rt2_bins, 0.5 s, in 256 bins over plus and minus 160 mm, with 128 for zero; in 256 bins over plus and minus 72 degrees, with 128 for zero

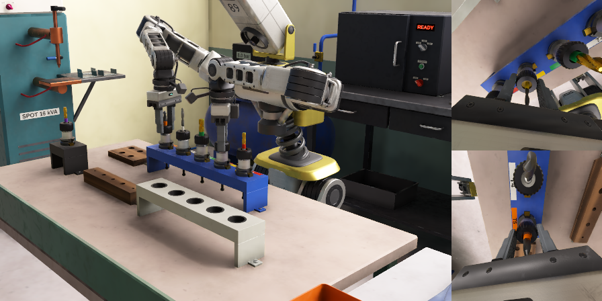R 323 -176 150, 0 0 -100, 95 30 0, 41. L 310 88 150, 0 0 -100, -71 -70 0, 41. Base. Camera 1236 1234 561, -61 -74 -28, -77 63 0

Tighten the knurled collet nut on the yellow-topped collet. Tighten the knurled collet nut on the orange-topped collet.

0 128 128 128 128 128 120 129 128 128 127 128 128 121 129 128 128 128
